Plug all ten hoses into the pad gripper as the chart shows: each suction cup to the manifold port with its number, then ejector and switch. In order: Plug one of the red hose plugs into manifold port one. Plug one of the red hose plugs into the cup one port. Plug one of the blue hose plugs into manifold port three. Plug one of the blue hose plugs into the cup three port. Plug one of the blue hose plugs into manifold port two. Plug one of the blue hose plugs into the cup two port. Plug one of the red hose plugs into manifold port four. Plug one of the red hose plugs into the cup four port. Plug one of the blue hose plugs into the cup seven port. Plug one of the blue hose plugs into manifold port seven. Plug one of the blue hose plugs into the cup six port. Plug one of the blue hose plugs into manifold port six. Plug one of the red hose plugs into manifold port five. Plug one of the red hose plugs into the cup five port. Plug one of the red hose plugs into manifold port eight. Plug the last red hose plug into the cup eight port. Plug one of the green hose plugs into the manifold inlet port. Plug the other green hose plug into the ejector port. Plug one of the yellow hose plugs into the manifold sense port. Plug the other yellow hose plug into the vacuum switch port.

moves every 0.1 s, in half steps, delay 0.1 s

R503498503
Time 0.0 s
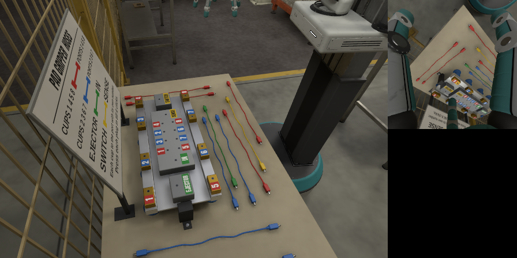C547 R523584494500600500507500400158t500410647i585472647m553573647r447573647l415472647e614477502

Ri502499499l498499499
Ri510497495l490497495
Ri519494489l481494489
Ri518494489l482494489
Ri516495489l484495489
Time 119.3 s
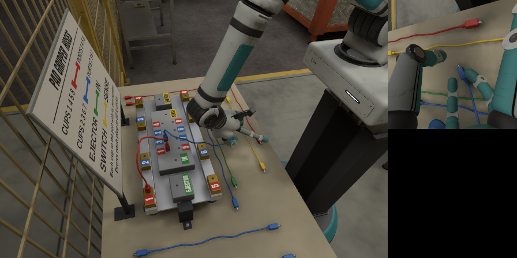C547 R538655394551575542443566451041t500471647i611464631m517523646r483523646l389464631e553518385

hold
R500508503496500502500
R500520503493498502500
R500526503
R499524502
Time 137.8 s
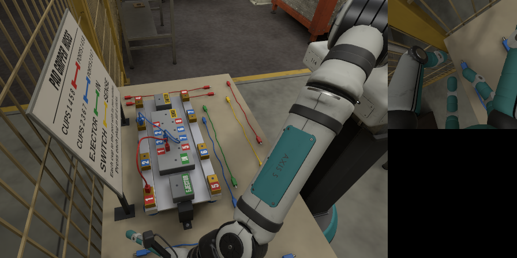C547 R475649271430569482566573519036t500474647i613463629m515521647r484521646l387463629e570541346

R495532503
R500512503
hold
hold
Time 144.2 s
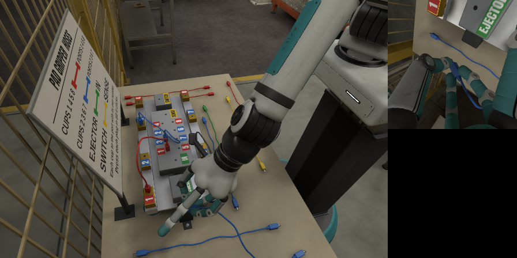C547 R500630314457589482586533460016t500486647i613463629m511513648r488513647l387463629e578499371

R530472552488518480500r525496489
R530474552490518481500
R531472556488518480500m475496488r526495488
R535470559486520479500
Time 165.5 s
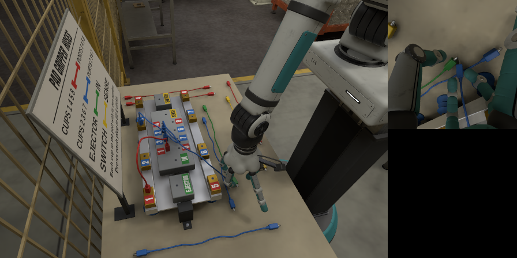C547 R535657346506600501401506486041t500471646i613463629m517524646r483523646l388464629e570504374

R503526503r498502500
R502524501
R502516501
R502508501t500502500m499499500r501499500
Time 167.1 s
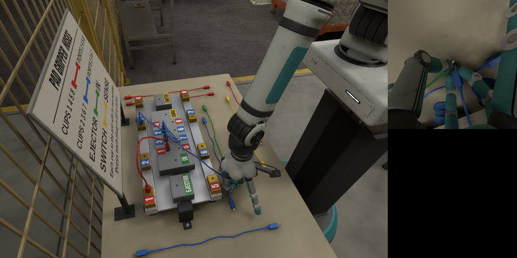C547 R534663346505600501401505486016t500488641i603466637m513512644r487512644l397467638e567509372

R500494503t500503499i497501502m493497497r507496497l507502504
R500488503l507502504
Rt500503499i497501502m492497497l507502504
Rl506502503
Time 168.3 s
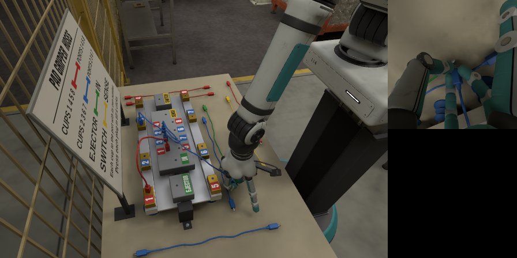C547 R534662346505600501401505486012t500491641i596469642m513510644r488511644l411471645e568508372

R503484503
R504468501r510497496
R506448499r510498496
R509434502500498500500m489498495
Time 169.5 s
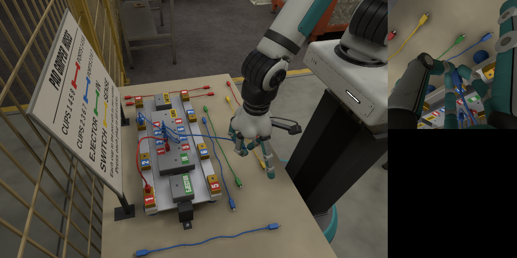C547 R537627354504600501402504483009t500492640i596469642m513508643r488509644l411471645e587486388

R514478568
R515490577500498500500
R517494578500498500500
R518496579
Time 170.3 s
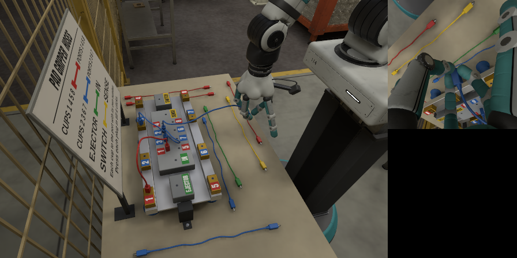C547 R544623384505600500402505480009t500492640i596469642m513508643r488509644l411471645e598478403

R510540552
R506556541500498500500
R504568534500498500500
R500572528
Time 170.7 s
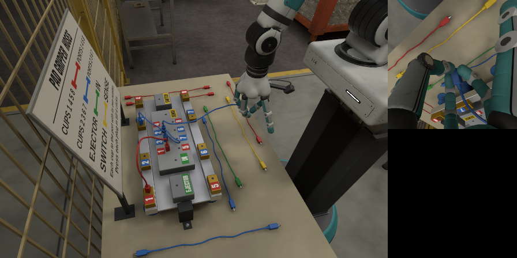C547 R546633394505600500402505479009t500492640i596469642m513508643r488509644l411471645e592480405

R497574523502498501500
R492572516
R485572509499498502500
R481566505
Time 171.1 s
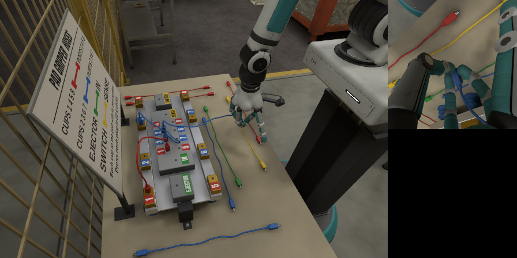C547 R545649398505600501403506478009t500492640i596469642m513508643r488509644l411471645e576489404

R482560500
R486550499
R493538499
R497524500
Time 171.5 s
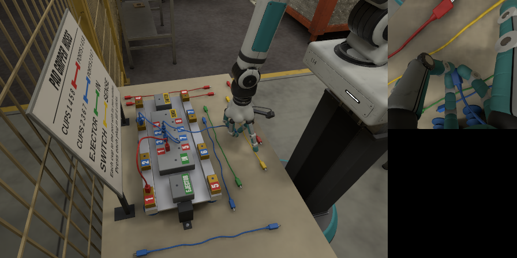C547 R541661398505600501403505477009t500492640i596469642m513508643r488509644l411471645e563499402

R500514500
R502508501
hold
hold
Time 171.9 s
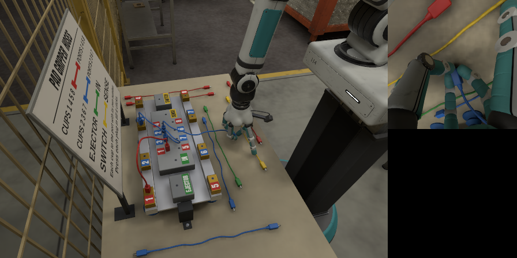C547 R540664398505600501403505477009t500492640i596469642m513508643r488509643l411471645e560502402

hold
R503500503m495498498r506497497
R503502503501498498500t500495502i504499497m497501499r503501499l495498498
Rt500487505i511497492m502508502r498508502l484495491
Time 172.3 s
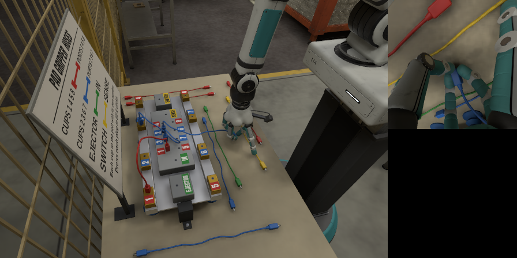C547 R541664398505600501403505477009t500492640i596469642m513507643r488509643l411471645e560502402

R502500501t500481506i512496491m504515504r494513503l483494489
Rt500484505i511497492m506514504r495513503l482494487
Rt500490502i509497492m504513502r496512502
Rm503510502r497510502l493498494
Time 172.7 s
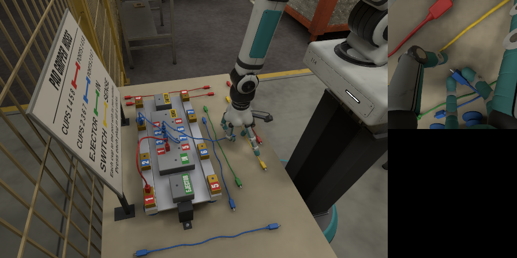C547 R541664398506600501403506477035t500473646i608465633m516519646r484520646l391464633e560503401

Rm502509502
R502496501r498506502
R502490501
R502480501r499501501
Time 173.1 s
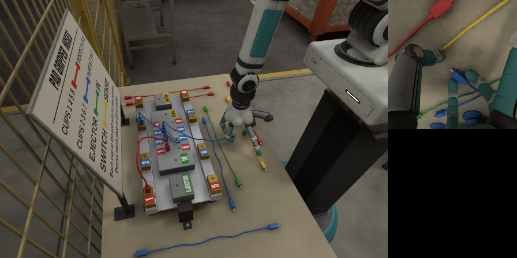C547 R541664398505600501403506477047t500471646i613463629m518527647r482527647l389464631e560502401

R502472501m500497499r501497499l497499497
R502466501m499495499r501496499
R500464503r501496499
R500474503
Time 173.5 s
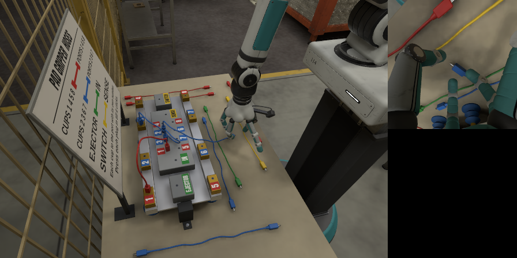C547 R541658398505600501403506477045t500471646i613463629m518525647r482525647l388464630e564498402

hold
hold
hold
R502498501501498496500
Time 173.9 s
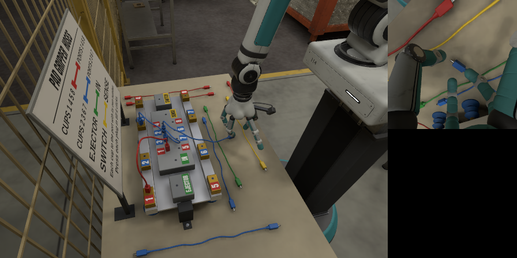C547 R541656398506600501403506477042t500471646i613463629m517524647r483524647l388464630e567496403

R499494502502494491500
R496492502504490485500
R494490501506484479500
R494486501510482475500
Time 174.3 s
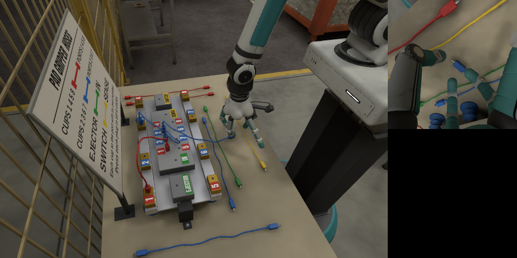C547 R540655398514599504405514472042t500471646i613463629m517524646r483524647l388464630e566497402

R494486501511480470500
R493486499512478469500
R493488499514478470500
R493488499516480471500
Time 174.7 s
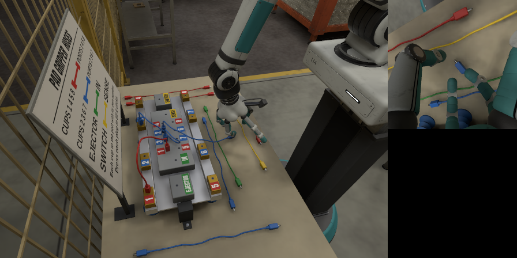C547 R539652398533593516416536460042t500471646i613463629m517524647r483524647l388464630e562501399

R496492499516482471500
R497502500512486476500
R497514500509488482500
R499518502506492489500
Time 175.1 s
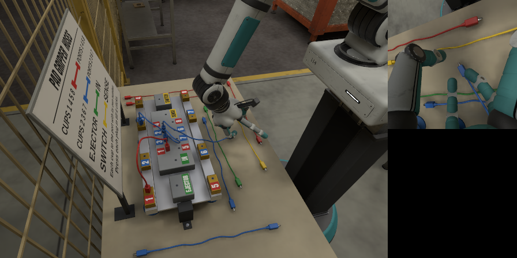C547 R538651398547583529430555455042t500471646i613463629m517524647r483524647l388464630e557509394

R502518501
R502510501
R500504503
hold
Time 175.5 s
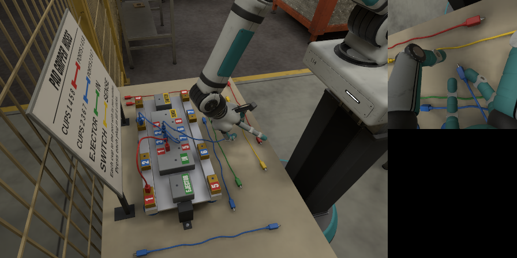C547 R538654398549581532433559454042t500471646i613463629m517524647r483524647l388464630e554514392

hold
R499508502498498499500
R499518502
R499524502498498499500
R497524500
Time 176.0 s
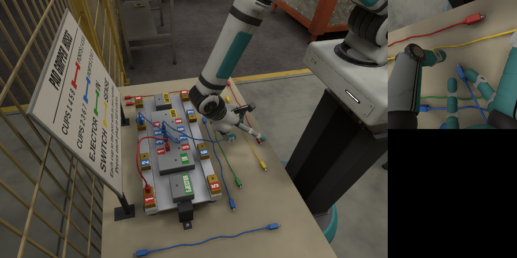C547 R538656398549581532434559453042t500471646i613463629m517524647r483524647l388464630e552515392

R498516499
R500510500t500501500m499499500r501499500l499500499
R500504500t500505500m497496500r503496500
R497504500
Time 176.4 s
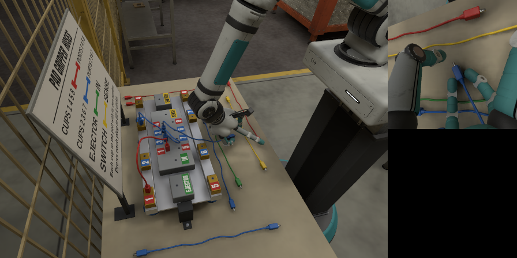C547 R537660398549581532434559453042t500471646i613463629m517523647r483523647l388464630e550519391

R497504500t500505500m497496500r503496500
R498502499t500505500m497496500r503496500
R500500500t500505500m497496500r503496500
Rt500505500m497496500r503496500
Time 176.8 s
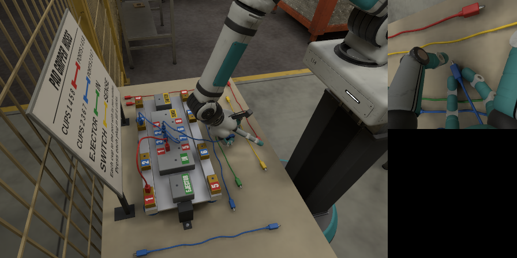C547 R536661397549581532434559453031t500477646i613463629m514519647r486519647l389464631e550520391

Rt500505500m500501500r501500500
Rt500505500m500501499r500501499
Rt500505500
Rt500505500
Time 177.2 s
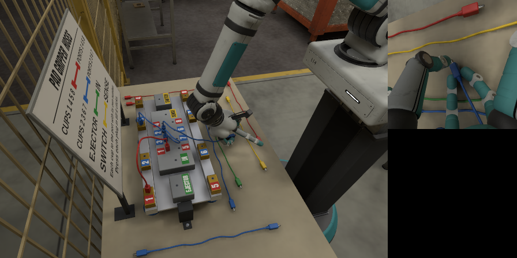C547 R536661397549581532434559452025t500483647i613463629m514518647r486517647l389464631e550520391

Rt500505500
Rt500505500
Rt500505500m500501500
Rt500505500
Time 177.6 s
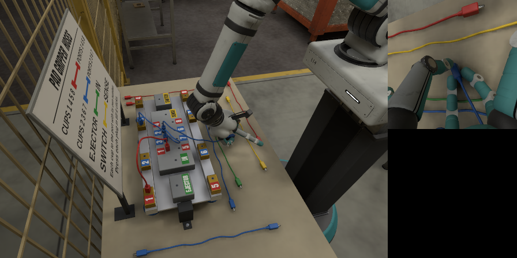C547 R536661397549581532434559452021t500489647i613463629m514518646r486518646l389464631e550520391

Rt500504500
Rt500497498i499500502m498498499r502498499l499499499
Rt500491500i500500501m494493500r505494500l497499497
Rt500492500r506493500l498499498
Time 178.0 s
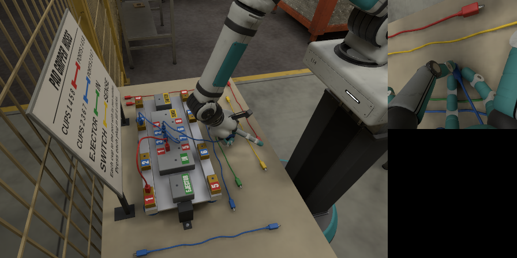C547 R536661397549581532434559452019t500494646i613463629m514518646r486518646l389464631e550520391

Rm494493500r506494500
R502496501m494495499r507495499
R502494501m493496498r507496498
R500488503m492497497r508496497
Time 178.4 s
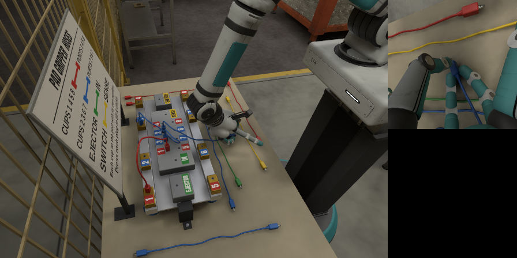C547 R536661397549581532434559452017t500486646i612463630m513512648r488512648l388463630e550520391

R500476503m491497497r508497497
R502464501r509498497
R502454501m490498496
R503452503m490498496r510498496
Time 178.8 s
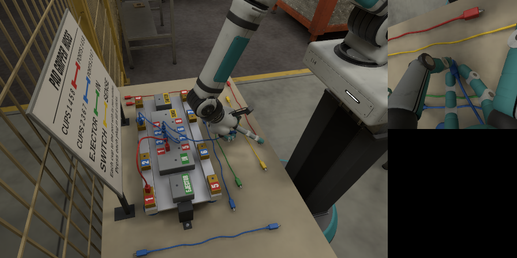C547 R536657397549581532434558452015t500486646i612463629m512511648r488511648l387463629e552516391

R500466503m489498496r511498496
Rr511499495
Rm488499495r512499495
Rm487499495
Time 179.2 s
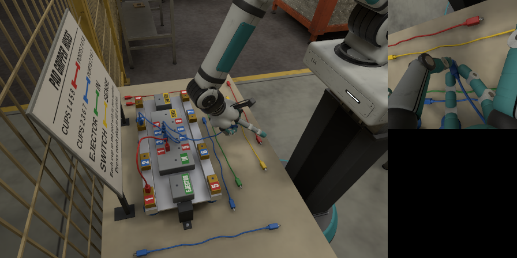C547 R536650397549581532434558452015t500486646i612463629m512511648r488511648l387463629e555511392

Rr513499495
Rm486500495r514499495
R502496501r515499495
R496486499499500504500m485500494
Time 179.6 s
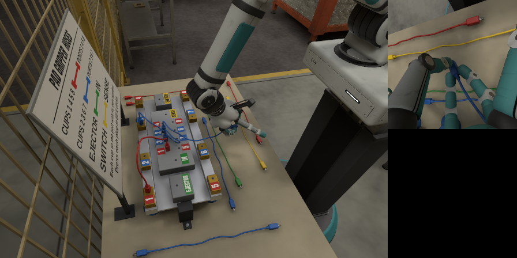C547 R536650397549581532434559453015t500486646i612463629m512511647r488511647l387463629e555512392

R489472494498500509500r516499494
R482452488499500514500m484499494
R474440484502502520500m483499494r517499494
R471434482505506525500m482499494
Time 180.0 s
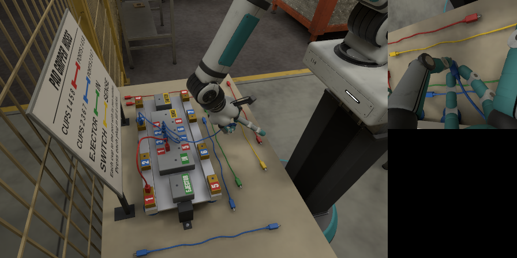C547 R534645395544584531431554452016t500486646i612463629m512512647r489512647l387463629e559506392

R473436483507510529500r517499494
R474440484509512530500m481498493r518498493
R477446487510514532500
R479448485509518533500m480498493r519498493
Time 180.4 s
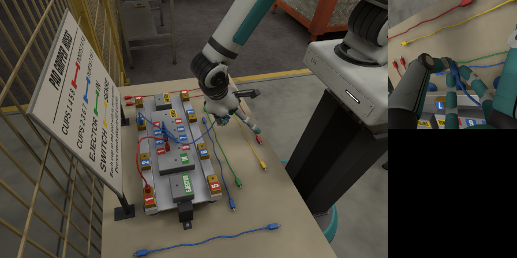C547 R527632391529590534418541460016t500486646i612463629m512513647r489512647l387463629e569496392

R480448486506518533500
R479448488504518534500m479497492r520497492
R479450488502518532500r521497492
R479450488500518531500m478497491r521497491
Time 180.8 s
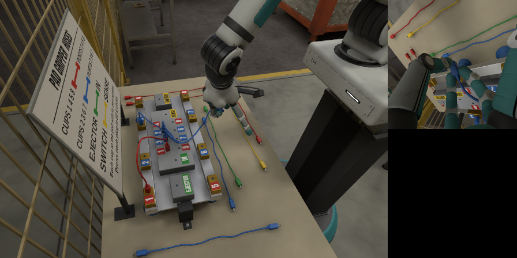C547 R521621388511593536406521473016t500486646i612463629m512513648r488513648l387463629e579489393

R480450486500518531500r522496491
R480448486498520532500m477496490
R477450487495520532500r523496490
R474452487493520531500m476496490
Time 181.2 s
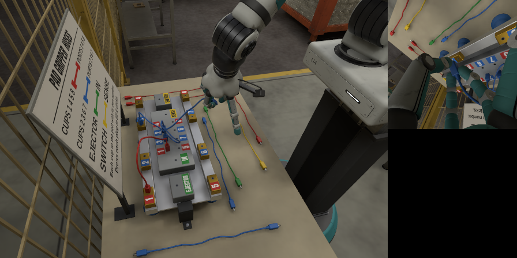C547 R516611385494593536401499487016t500486646i612463629m511513648r488513648l387463629e588484395

R474458484493520531500r524496489
R468466482493522531500m476496489
R462474477492522529500m475496488r525495488
R455486473490522528500
